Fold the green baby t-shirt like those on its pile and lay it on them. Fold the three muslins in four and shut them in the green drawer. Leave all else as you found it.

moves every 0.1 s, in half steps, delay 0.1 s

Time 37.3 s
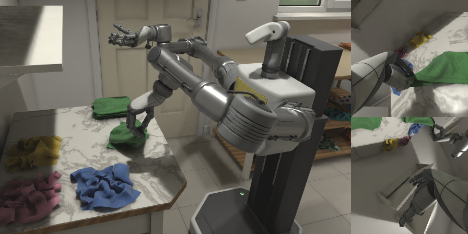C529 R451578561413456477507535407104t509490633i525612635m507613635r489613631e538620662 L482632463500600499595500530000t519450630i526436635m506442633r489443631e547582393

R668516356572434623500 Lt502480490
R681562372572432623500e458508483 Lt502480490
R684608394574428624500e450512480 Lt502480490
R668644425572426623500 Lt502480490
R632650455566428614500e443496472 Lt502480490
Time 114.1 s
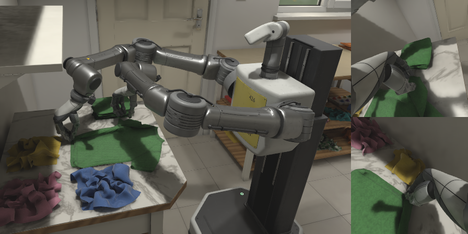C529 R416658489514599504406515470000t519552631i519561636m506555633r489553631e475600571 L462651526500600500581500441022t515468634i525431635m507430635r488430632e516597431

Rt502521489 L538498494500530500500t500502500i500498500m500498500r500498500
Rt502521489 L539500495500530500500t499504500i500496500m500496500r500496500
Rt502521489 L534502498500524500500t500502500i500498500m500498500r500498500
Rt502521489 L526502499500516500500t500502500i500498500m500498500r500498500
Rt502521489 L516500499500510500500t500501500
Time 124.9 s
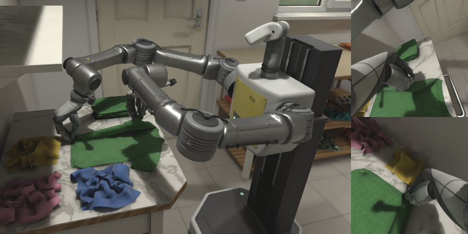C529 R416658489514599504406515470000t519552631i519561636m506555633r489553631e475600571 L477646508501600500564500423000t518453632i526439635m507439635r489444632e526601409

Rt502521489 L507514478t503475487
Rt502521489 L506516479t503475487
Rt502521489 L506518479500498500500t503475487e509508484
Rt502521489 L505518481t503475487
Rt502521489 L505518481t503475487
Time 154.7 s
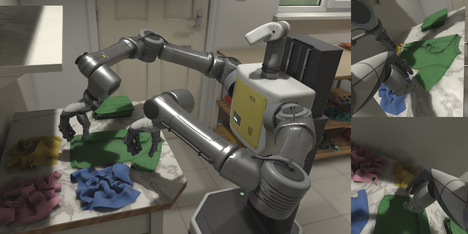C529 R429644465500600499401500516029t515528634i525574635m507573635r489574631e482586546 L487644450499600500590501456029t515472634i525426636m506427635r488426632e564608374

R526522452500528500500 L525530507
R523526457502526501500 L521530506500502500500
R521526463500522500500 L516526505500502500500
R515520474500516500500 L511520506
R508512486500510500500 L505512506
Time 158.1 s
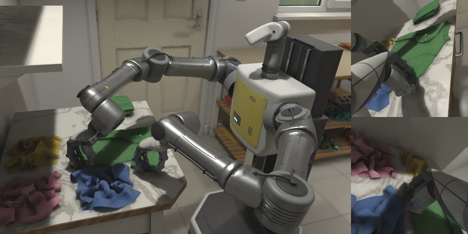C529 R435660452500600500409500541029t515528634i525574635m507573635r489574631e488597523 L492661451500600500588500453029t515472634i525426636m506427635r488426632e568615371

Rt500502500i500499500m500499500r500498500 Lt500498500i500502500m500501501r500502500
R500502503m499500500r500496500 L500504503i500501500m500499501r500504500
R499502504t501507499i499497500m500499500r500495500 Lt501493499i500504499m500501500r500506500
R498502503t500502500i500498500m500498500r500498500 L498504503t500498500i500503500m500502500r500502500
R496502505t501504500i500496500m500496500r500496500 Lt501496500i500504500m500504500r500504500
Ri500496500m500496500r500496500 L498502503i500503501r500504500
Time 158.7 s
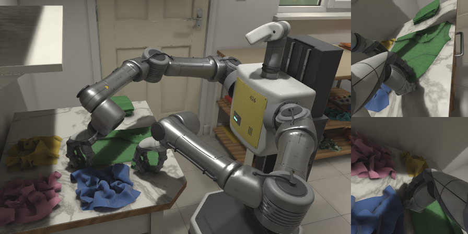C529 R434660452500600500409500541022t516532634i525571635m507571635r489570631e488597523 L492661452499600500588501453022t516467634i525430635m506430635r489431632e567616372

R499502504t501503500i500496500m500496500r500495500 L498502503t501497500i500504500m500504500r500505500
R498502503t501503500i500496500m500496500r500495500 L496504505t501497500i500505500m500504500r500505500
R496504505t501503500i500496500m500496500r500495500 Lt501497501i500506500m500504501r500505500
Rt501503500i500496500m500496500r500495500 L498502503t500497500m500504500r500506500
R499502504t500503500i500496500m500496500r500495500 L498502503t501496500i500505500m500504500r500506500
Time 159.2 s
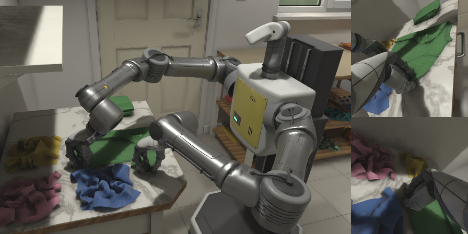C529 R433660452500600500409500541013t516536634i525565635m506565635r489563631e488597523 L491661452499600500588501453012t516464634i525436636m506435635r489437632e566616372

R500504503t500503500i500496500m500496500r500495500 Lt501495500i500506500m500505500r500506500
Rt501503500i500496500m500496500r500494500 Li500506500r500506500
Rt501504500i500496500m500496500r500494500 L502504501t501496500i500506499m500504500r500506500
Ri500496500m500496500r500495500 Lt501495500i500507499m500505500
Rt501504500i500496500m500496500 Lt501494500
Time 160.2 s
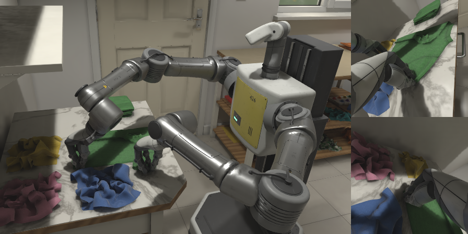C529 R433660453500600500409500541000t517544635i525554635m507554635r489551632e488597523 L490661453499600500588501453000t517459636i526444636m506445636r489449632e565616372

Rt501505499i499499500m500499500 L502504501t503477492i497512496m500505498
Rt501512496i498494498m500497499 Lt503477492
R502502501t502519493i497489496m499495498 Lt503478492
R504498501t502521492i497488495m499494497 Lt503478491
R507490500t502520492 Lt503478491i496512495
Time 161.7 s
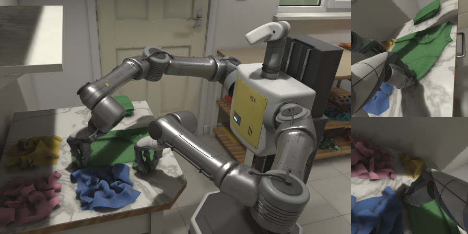C529 R435658452500600500409500541000t517542635i525554636m506557635r489557632e489596523 L490661452500600500588500453000t517457635i525444636m507444635r489449632e565616372

Rt499496500i501510500m500506500r500506500 Lt503478492
Rt499493499i501513500m500510499r500509500 Lt503478492
Rt498490499i501516500m500511500r500511500 Lt503478492
Rt498489500i500514500m500511500r500510500 Lt503478492
Rr500508500 Lt503478492
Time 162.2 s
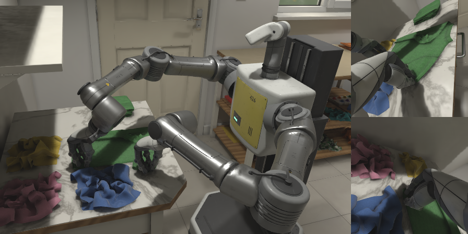C529 R436658451500600500409500541018t516533634i525568636m506568635r489568631e489596523 L490661452500600500588500453000t517457635i525444636m507444635r489449632e565616372

Ri500504500r500504500 Lt503478492
Rt500499500 Lt503478492
Lt503478492
Ri500499500m500499500 Lt503478492
Rt500497500i500503500m500503500r500503500 Lt503478492
R503500502 Lt503478492
Lt503478492
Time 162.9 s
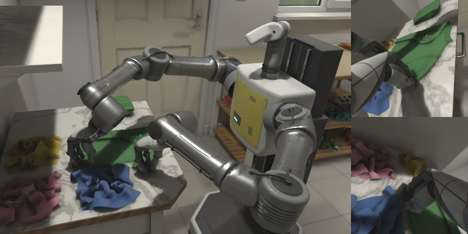C529 R436658451500600500409500541032t515527634i525575636m507575635r489575631e489596523 L490661452500600500588500453000t517457635i525444636m507444635r489449632e565616372

Rt500500499i500499500m500499500r500499500 Lt503478492
Rt500497500i500502500m500502500r500503500 Lt503478492
Ri500503500m500503500 Lt503478492
Lt503478492
Lt503478492
Lt503478492
Lt503478492
Rt500498500i500502500m500502500r500502500 Lt503478492
R502502501 Lt503478492
R502506501m500501500 Lt503478492
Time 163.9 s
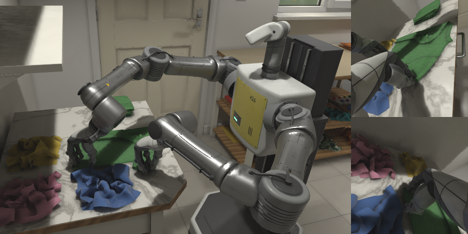C529 R436658451500600500409500541042t514522634i525580636m507580635r489581631e489596523 L490661452500600500588500453000t517457636i525443636m507444636r489449632e565616372

R500508503 Lt503478492
R500506503 Lt503478492
Lt503478492
Lt503478492
Lt503478492
Lt503478492
Lt503478492
Lt503478492
R502500504 Lt503478492
R502502504 Lt503478492
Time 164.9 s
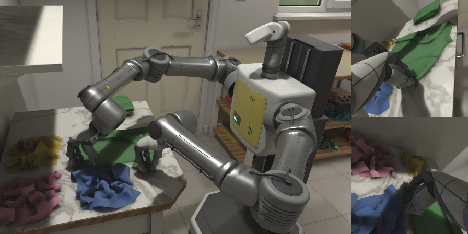C529 R436660451500600500409500541044t514521634i525581636m507581635r489582631e489597523 L490661452500600500588500453000t517457636i525443636m507444636r489449632e565616372

R500504503 Lt503478492
R502504501 Lt503478492
R502504501 Lt503478492
Lt503478492
Lt503478492
Rt500502500i500499500r500499500 Lt503478492
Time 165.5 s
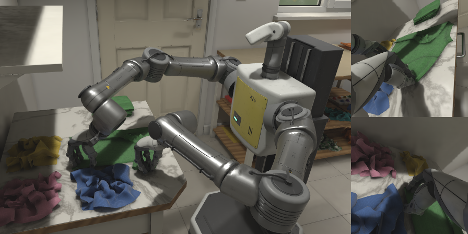C529 R436660451500600500409500541043t514521634i525581635m507581635r489582631e489597523 L490661452499600500588500453000t517457636i525443636m507444636r489449632e565616372

Rt501504500i500496500m500496500r500496500 Lt503478492
Rt500505499i500498500m500499500r500494500 Lt503478492
Rt500501500i500499500r500498500 Lt503478492
R503504502t500501500i500497500m500498500r500499500 Lt503478492
Rt500503500i500495500m500496500r500496500 Lt503478492
Rt501504500 Lt503478492
Rt501504500i500495500m500495500 Lt503478492
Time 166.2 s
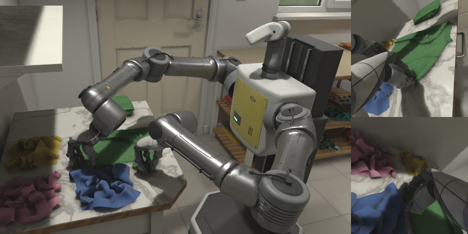C529 R436660452500600500409500541034t515526634i525577635m507576635r489575631e489597523 L490661452500600500588500453000t517457636i525443636m507444636r489449632e565616372

Rt500502500i500498500m500499500r500497500 Lt503478492
Rt500508498i500495499m500498499r500497500 Lt503478492
Rt501515496i499491498m500496499r500496500 Lt503478492
Rt501516496i499490498m500495499 Lt503478492
R502504501t500511497 Lt503478492
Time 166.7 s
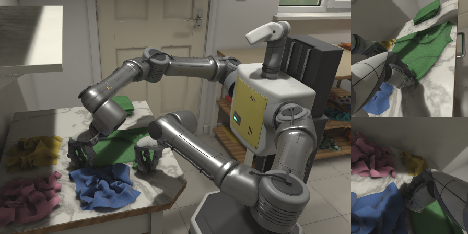C529 R436661452500600500409500541016t517538632i524569634m507572634r489570631e488597523 L490661452500600500588500453000t517457636i525443636m507444636r489449632e565616372

Rt499506498i500495499m500497499r500498500 Lt503478492
Rt499503499m500497500r500497500 Lt503478492
R503504502t499503500i500497500m500497500 Lt503478492
Rt499502500r500498500 Lt503478492
Rt499503499i500497499m500498500r500498500 Lt503478492
Rt499504499i500496499m500497500r500497500 Lt503478492i497514495
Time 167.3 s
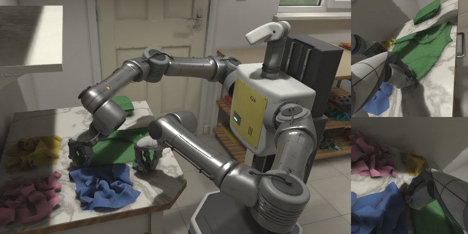C529 R436661451500600500409500541002t518546630i524563633m506566633r489566631e488597523 L490661452500600500588500453000t517457636i525443636m507444636r489449632e565616372

Rt499504499 Lt503478492
Rt499504499 Lt503478492
R502504501t499505499m500498500r500499500 Lt503478492
Rt499505498i499496499r500499500 Lt503477492
Rt499505498m500498500 Lt503477492
Rt499506498i499495499r500498500 Lt503477491m499506497
Rt500506498m500498500 Lt503477491
Rt500506498 Lt503477491
Rt500507498i500495499m500497500 Lt503477492
Rt500507497m500497499 Lt503477492
Rt500507497i499494498r500499500 Lt503477492
Rt500508497i499494498 Lt503477492
Rt500508497 Lt503477492
R502502501t500508497 L502502501t503477492
R500500503t500508497 L500498503t503477491
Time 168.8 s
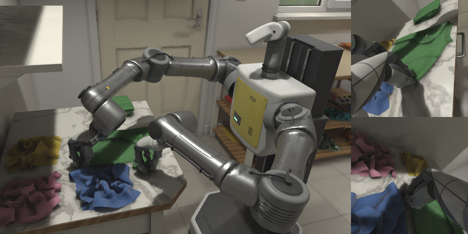C529 R436661452500600500409500541000t518546631i524561634m507563634r489560631e488597523 L490661453500600500588500453000t517457636i525444636m506445635r489449632e565616372

R495494504t500508497 L501490506t503477491
R491488506t500508497 L501480506t503477491
R490484507t500508497 L500474510t503477491
R490482510t500508497 L501472516500502500500t503477491
R490484513t500508497 L500474520t503477492
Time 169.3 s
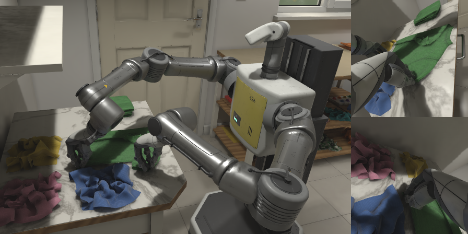C529 R434659452500600500409500541000t518546631i524561634m507563634r489560631e489596523 L490658453500600500588500453000t517457636i525444636m506445635r489449632e565614373

R492488514500498500500t500508497 L497476523t503477492
R492490514t500508497 L495476526500502500500t503477492
R492490514500498500500t500508497 L494478531t503477491
R493490515500498500500t500508497 L496482532t503477491
R495492514t500508497 L494484534500502500500t503477491
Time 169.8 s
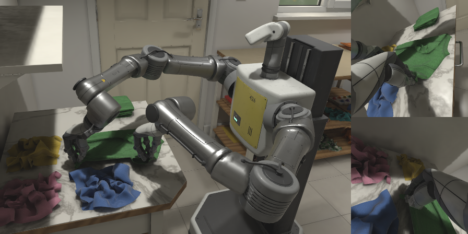C529 R431656455501600500408500540000t518546631i524561634m507563634r489560631e488595525 L489652459500600500588500452000t517457636i525444636m506445635r489449632e559612376

R493494515500496500500t500508497 L494486534t503477491
R495496516498496499500t500508497 L493488532500502500500t503477492
R495498516t500508497m500497499 L493490532500502500500t503477492
R495498516498498499500t500508497 L493490532t503477492
R495496516500496497500t500508497 L493490532500502500500t503477491
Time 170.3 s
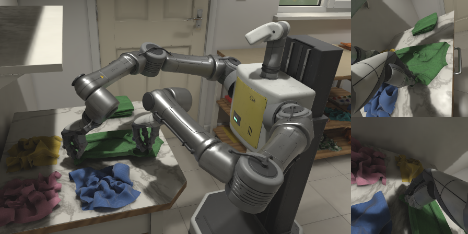C529 R430655458501600500407501537000t518546631i524561634m507562634r489560631e486594530 L487649467500600500587500450000t517457636i525444636m506445635r489449632e552610380

R497496518498496496500t500508497r500499500 L494492534t503477491
R497498518498496496500t500508497 L493494535500502500500t503477491
R495498519t500508497 L492494534502502501500t503477491
R495498516498498496500t500508497 L492494534502504501500t503477492
R496498515498496496500t500508497 L493496532t503477492
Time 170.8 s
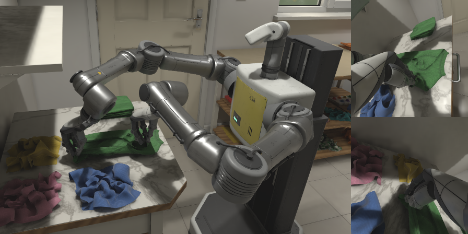C529 R428655462504600499406504534000t518546631i524561634m507562634r489559631e484593534 L485647475500600500586500449000t517457636i525444636m506445635r489449632e545609386

R495498516t500508497 L493498532500502500500t503477492
R497500518500496497500t500508497 L493500532500502500500t503477491
R498504516498496496500t500508497 L491502531499504502500t503477491
R498506516498496496500t500508497 L491506531499504502500t503477491
R496506515t500508497 L491508531500504500500t503477491
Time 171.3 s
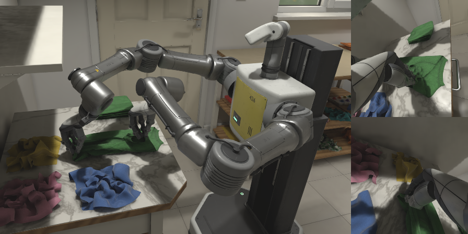C529 R427655465507600498405507531000t518546631i524561634m507562634r489559631e482593539 L483647483500600500585500447000t517457636i525444636m506445635r489449632e539609391

R496506515500498497500t500508497 L493508532t503477492
R497508513500496497500t500508497 L493508530500504500500t503477492
R497508513498496496500t500508497 L494508528t503477492
R500506510t500508497 L497506520t503477491
R501502506t500508497 L499504514t503477491
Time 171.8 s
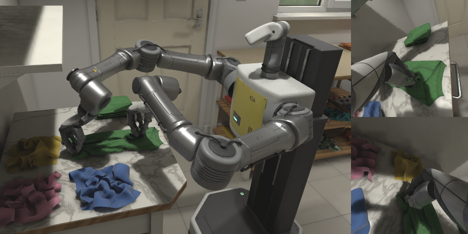C529 R426658469510599497405510528000t518546631i524561634m507562634r489559631e480595543 L480649490501600500583500444000t517457636i525444636m506445635r489449632e533610397

R502500504t500508497 Lt503477491
Rt500508497 Lt503477491
Rt500508497 L502498501t503477492
Rt500508497 Lt503477492
Rt500508497 Lt503477492
Rt500508497 Lt503477491
Rt500508497 L502498501500502500500t503477491
Rt500508497 Lt503477491
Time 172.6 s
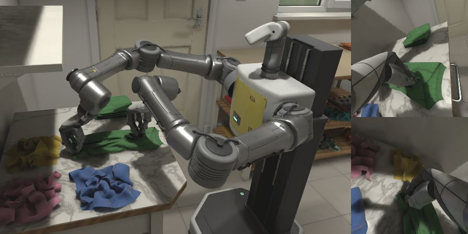C529 R426658469510599497405511528000t518546631i524561634m507562634r489559631e480595544 L480650492500600500583500444000t517457636i525444636m506445635r489449632e532611398

Rt500508497 Lt503477491
Rt500508497 Lt503477492
Rt500508497 L502500504t503477492
Rt500508497 L502500507t503477492
Rt500508497 L503500512498500499500t503477491
Rt500508497 L504502518497502498500t503477491
Rt500508497 L505504524497502498500t503477491
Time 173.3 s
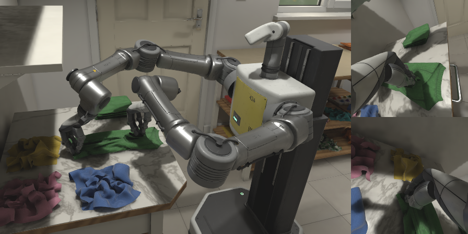C529 R426658469510599497405511528000t518546631i524561634m507562634r489559631e480595544 L480650493501600500582499443000t517457636i525444636m506445635r489449632e532610399

Rt500508497 L504506528497504498500t503477491
Rt500509497 L504506528496504495500t503477492
Rt500509497 L503508530496504495500t503477492
Rt500509497 L501510528496504495500t503477492
Rt500509497i499493498 L501510526t503477491
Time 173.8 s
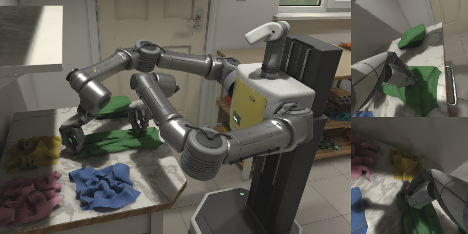C529 R426658469510599497405511528000t518546632i524561634m507562634r489559631e480595544 L480652500505600497581494441000t517457636i525444636m506445635r489449632e527610405

Rt500509497 L500510523497502498500t503477491
Rt500509497 L499510522497504498500t503477491
Rt500509496m500497499r500499500 L499508517498504496500t503477491
Rt500509496i499492497 L501506511t503477492
Rt500509496 L502502507t503477492
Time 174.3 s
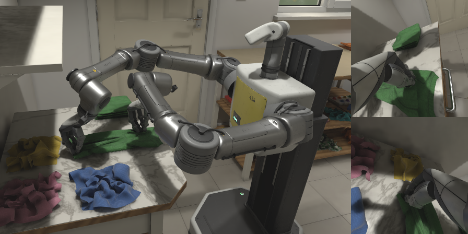C529 R426658469510599497405511528000t518546632i524562635m507562634r489559631e480595544 L480655505508600494578490439000t517457636i525444636m506445635r489449632e523611411

Rt500510496 Lt503477492
Rt500510496 Lt503477491
Rt500510496 Lt503477491
Rt500510496 Lt503477491
Rt500510496 Lt503477491
Rt500510496 Lt503477492
Rt500510496 Lt503477492
Rt500510496 Lt503477492
Rt500510496 Lt503477491
Rt500510496 Lt503477491
Rt500510496 Lt503477491
Rt500510496 L503498500t503477491
R503496500t500510496 L500496497t503477492
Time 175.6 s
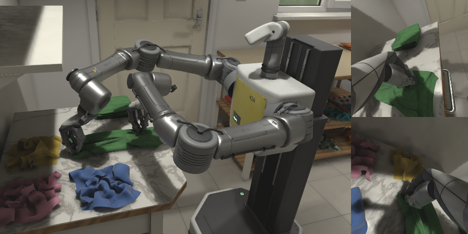C529 R426658469510599497405511528000t518546632i524561635m507561634r489558631e480595544 L480655506508599494578490439000t517457636i525444636m506445635r489449632e523611412

R503492500t500510496 L499492494500498503500t503477492
R504488498500500503500t500510496 L497486488502496504500t503477492
R505486496t500510496 L495482481504496505500t503477491
R508484496501502506500t500510496 L494478475504496505500t503477491
R506484495501502506500t500510496 L493478472505494506500t503477491
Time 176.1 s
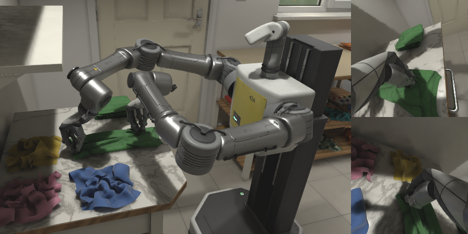C529 R426656469509600497405509529000t518546632i524561635m507562634r489558631e480594543 L478653503505600496580493440000t517457636i525444636m506445635r489449632e524610409

R508486493502502504500t500510496 L496478472505494506500t503477491
R508488493502502504500t500510497 L499480472504494505500t503477492
R508492493502504504500t500510497 L502482471502496504500t503477492
R508496493502504504500t500510497 L505482474502496504500t503477492
R507498490t500510496m499496499 L507484470t503477491
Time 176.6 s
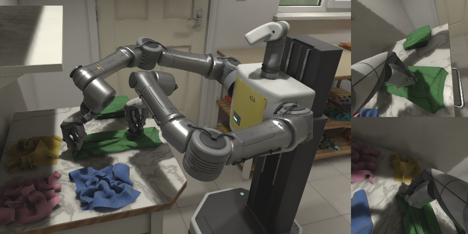C529 R427654467505600498405505531000t518547632i524562635m507562634r489558631e482592541 L477648495501600499583499444000t517457636i525444636m506445635r489449632e529609402

R507496490500504503500t500510496 L509484469500498500500t503477491
R507496490500504503500t500510496r500499500 L509484469498496499500t503477491
R507498490500504503500t500510496i499491497 L509486469t503477491
R507498490500504503500t500510496m500496498 L510486467t503477492
R507496488502504504500t500510496 L511488466500498500500t503477492
